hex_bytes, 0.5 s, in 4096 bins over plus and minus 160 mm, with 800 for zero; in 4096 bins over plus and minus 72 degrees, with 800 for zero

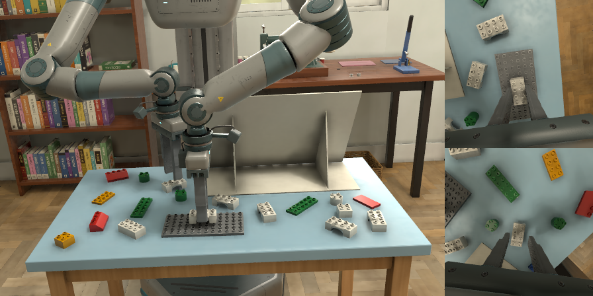R -163 507 1157, 0 100 1, -54 -1 84, 46. L -71 520 940, 0 100 0, -1 0 -100, 31. Base. Camera 557, -2 36 93, 100 5 0

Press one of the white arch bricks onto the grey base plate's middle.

800800800800800800A4480A7FC8AB800800800FFF800800800
